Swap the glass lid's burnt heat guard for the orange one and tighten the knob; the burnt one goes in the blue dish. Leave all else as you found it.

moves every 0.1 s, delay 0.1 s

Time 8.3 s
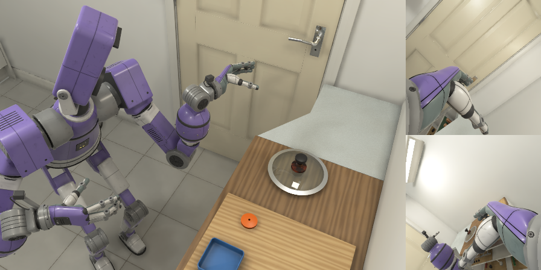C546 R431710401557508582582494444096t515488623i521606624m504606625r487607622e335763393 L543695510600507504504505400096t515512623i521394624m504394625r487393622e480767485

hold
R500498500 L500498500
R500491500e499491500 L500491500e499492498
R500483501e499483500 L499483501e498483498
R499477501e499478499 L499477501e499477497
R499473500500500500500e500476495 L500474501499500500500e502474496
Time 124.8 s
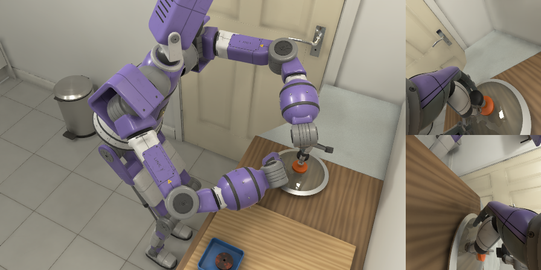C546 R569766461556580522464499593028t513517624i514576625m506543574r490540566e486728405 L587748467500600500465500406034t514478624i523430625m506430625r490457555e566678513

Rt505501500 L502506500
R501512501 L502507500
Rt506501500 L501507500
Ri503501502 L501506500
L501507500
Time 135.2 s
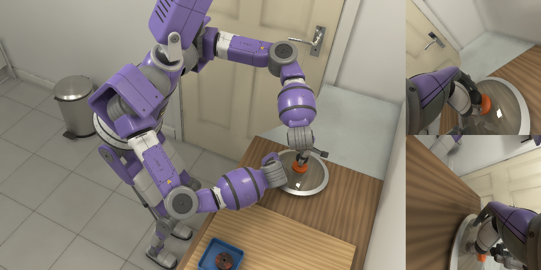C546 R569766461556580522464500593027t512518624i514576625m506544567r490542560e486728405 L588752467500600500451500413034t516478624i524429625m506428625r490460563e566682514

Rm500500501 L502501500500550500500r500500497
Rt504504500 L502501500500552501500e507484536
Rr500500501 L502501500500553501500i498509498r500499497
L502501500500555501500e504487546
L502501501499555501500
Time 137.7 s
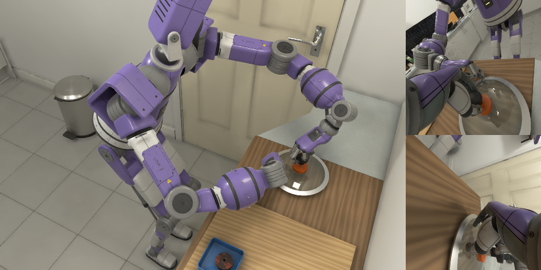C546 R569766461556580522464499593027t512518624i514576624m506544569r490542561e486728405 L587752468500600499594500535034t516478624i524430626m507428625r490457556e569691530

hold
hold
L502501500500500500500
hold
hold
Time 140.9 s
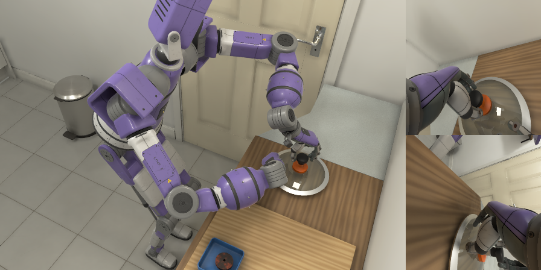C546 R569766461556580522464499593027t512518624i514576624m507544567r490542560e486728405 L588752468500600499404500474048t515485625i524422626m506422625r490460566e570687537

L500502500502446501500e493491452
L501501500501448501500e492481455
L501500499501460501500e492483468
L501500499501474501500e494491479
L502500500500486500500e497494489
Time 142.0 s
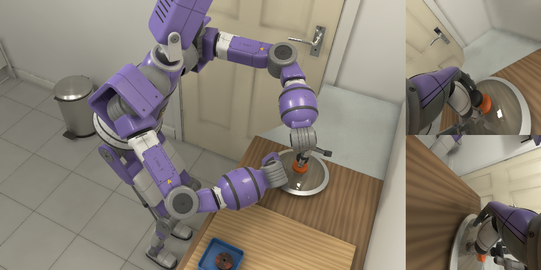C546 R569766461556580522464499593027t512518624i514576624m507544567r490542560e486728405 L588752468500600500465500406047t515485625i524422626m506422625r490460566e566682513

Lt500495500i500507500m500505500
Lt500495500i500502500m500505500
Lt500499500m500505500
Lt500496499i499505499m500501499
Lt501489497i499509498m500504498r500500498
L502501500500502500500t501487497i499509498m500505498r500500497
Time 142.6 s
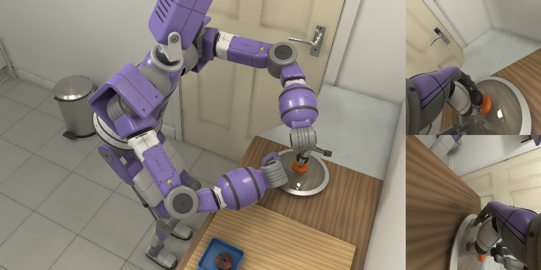C546 R569766461556580522464500593027t512518624i514576624m507544567r490542560e486728405 L588752468500600500464500407037t515480625i524428626m506428625r490460566e566682513

L502501500500515500500e502492506
L502501500500530501500t501488498i499509498r500500497
L502501500500543501500t501487498m500506499r500500497
L502501500500550500500t501486497i499509498e507483530
L502501501500554500500t501484497i499510498m500506498r500500497
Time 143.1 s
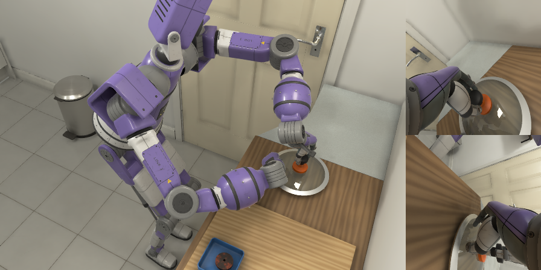C546 R569766461556580522464499593027t512518624i514576624m507544567r490542560e486728405 L588752468500600500424500435035t515479624i524429626m506429625r490460561e568678519

L502501501500554501500t501482496m500507498e505485540
L502501501500554501500r500499497
L502501501499554501500i498510498e501491547
L502501501499553501500r500499498
L502502501500553501500
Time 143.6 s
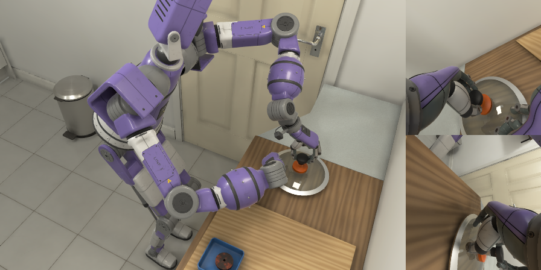C546 R569766461556580522464499593027t512518624i514576624m507544567r490542560e486728405 L588752468500600501404500530034t515478624i524429626m506429625r490459557e570671540

L503502501500549501500
L503502501499546501500r500499499
L503502501499539501500
L503502501500531501500
L504502501500524501500e500497498
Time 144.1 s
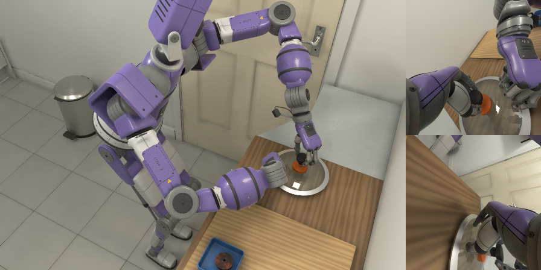C546 R569766461556580522464499593027t512518624i514576624m507544567r490542560e486728405 L588752468500600501458500591034t515478624i524429626m506428625r490458556e568667554

L504501500500522500500e501515508
L504501500500523500500e502531513
L504502500500527501500e502541510
R502512500t504504500m500500501 L504502500500533501500e502545501
Rt504503500i502496500r500500501 L504501500500537501500t499483496r500499500e502543490
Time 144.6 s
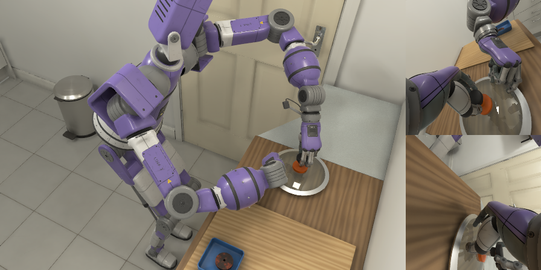C546 R569766461556580522464500593026t512518624i514576624m507544567r490542560e486728405 L588752468501600500504500600034t516478624i524429626m506429625r490458556e568676557

Ri502496501 L503502500500544501500
L503502500501550501500
Rm500500501 L503502499501554501500
Rt503502500i501498500 L503502499501553501500t497484496i498512497
Rm500500501r500499501 L503501499500541501500e498501449
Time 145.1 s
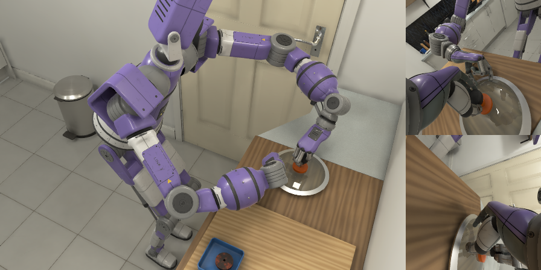C546 R569766461556580522464499593026t512518624i514575625m506544568r490542561e486728405 L588752468501600500579499561034t516478624i524428626m506429625r490457556e570691542

Rt503501500i501499500m500500502r500499502 L502501499501527501500
L502501499501513501500
Rm500500502r500500502
hold
hold
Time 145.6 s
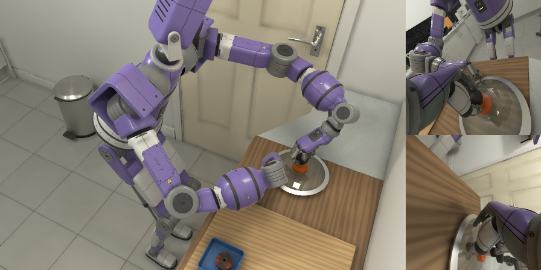C546 R569766461556580522464499593026t512518623i514576624m506544571r490541563e486728405 L588752468500600500595500530034t515478624i524428626m506428625r490457556e569691527

L502501500500500500500
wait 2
L502501499
Rt504502501i502498501 Lt499490498i499508498m500506498
Rm500500499r500500499 L502501499501498501500t500498500i500502500m500501500
L503501498501496500500t500501500i500499500m500499500
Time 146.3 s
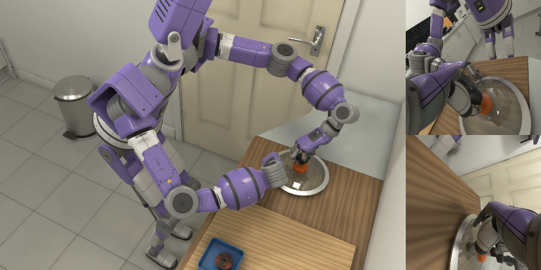C546 R569766461556580522464499593026t512518624i514576625m506544571r490541563e486728405 L588752468500600499596500530035t514478624i524428626m506428625r490457556e569691527

L503501498501493500500t500501500i500498500m500499500
Rt503501500 L502501499500489501500t500502500i499498500m500498500
Ri501499500m500500501r500500501 L501502500500480501500t500503500i499498500m500498500
Rt503500500 L501501501500470501500t500505500i499495500m500495500r500501502
Rm500500502 L501501501500459500500r500502506e501495547
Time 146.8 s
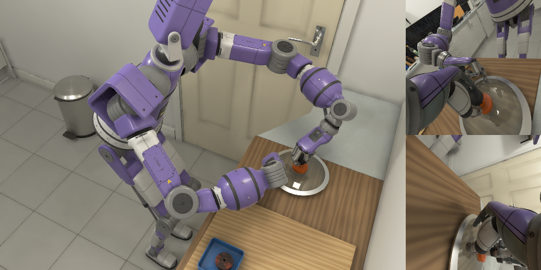C546 R569766461556580522464499593026t512519624i514576625m507544571r490541563e486728405 L588753467500600500586499552041t515481624i524425626m506425626r490457556e569692533

Rr500500501 L501501501500450500500i500498500r500503507
Rt503501501 L501501500500446501500m501499500r500502507
Rt504502501i502497501 L501501500499448501500e496479537
Rm500500499r500500499 L501501500499456500500r500500503
L501500500499465500500
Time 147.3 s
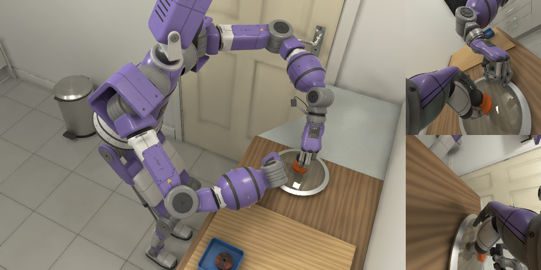C546 R569766461556580522464499593026t512519624i514576625m507544572r490541564e486728405 L588753468501600501513499599048t515484624i524422626m506421626r490460565e568686555

Rt503501500i501499500 L501501500499468501500
L501501499499469501500e499491504
Rt503500500 L501501499500468500500
Rm500500501r500500501 L501501500500467500500
L502501500500462500500
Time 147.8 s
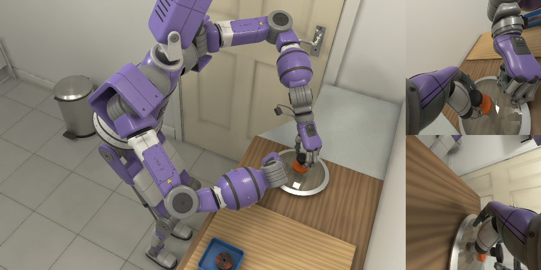C546 R569766461556580522464499593026t512519624i514576624m507544571r490541563e486728405 L588753468500600501456499590048t515484624i524422626m507421626r490460566e568679559

Ri501499501 L503501499500455500500
Rr500500501 L503500498500448500500
L502501499500446499500e506510462
L502501500501446499500
L502501500501446500500
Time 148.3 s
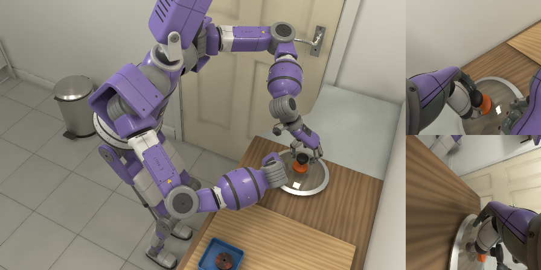C546 R569766461556580522464499593026t512518624i514575625m507543572r490541564e486728405 L588752468500600499403500523048t515484624i524422626m507421626r490460566e570685550

Rm500500501 L501502499501445500500e499510452
L501502500501446500500
L501502500501446501500e494499453
L500503500501447502500e492484454
L501500499501454500500e492481460
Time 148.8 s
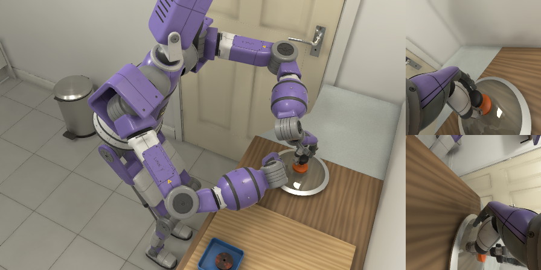C546 R569766461556580522464499593026t512518624i514576625m507543573r490541565e486728405 L588753468500600499435499424048t515484624i524422626m507421626r490460566e568687521

L501500499501467500500e493487473
L501501500501481501500e495493485
L502500500500491501500
L501501500500496500500e499496496
hold
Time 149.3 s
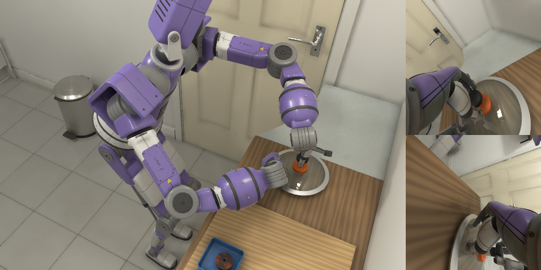C546 R569766461556580522464499593026t512519624i514576625m507543573r490541565e486728405 L588752468500600500465500406048t515484624i524422626m507421626r490460566e566683513

hold
hold
Lt500497500i500504500m500503500
Lt500495500i500506500m500505500
Li500507500m500505500
Lt500496500i500507500m500505500
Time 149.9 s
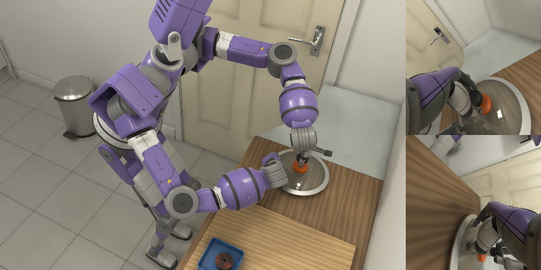C546 R569766461556580522464499593026t512519624i514576625m507543573r490541565e486728405 L588752468500600500465500406041t515481624i524426626m507425625r490460566e566682513

Lt500499500i500507500m500505500
Lt500501500i500502499m500506500
Lt501495499i499504499m500502499
Lt501488498i499507498m500504498r500500498
Lt502481496i499510498m499506497r500500497
Lt501487498i499508498m499505498
L502501499500503501500t501489498r500500497
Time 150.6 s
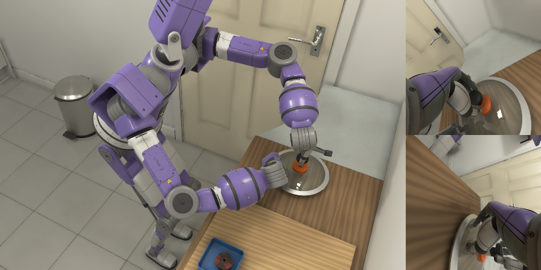C546 R569766461556580522464499593026t512518624i514576625m507543573r490541565e486728405 L588752468500600500465500406035t515479624i524429626m506429625r490460564e566682513

L502501500500516501500r500500497
L501501500500531500500
L502501500500543500500t500488498r500500497e507486524
L502501500500550500500t500486497i499509498m501506498
L502501500500553500500t500484497i499510498m501507498r500499497e506482535
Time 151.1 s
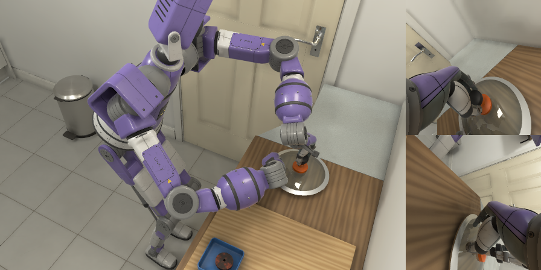C546 R569766461556580522464499593026t511518624i514575625m507543573r490541565e486728405 L588752468500600500431500428035t515479624i524430626m506429625r490460560e568678519

L502501500500554501500t501483496
L502501500500553501500r500499498
L501501500500554500500r500499498e501491545
L502501501499555500500
L502501501499553501500e496492540
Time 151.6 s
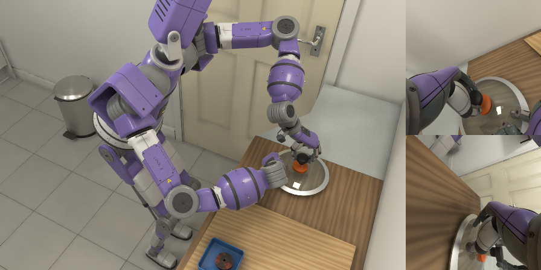C546 R569766461556580522464499593026t511518624i514575625m507543573r490541565e486728405 L588752468500600501402500520035t515479624i524430626m507429625r490458557e570672540

L502502501500550501500
L502502501500547501500
Re502502502 L502502501499539501500e496480500
L502502500499528501500
L503501500500520501500e498486491
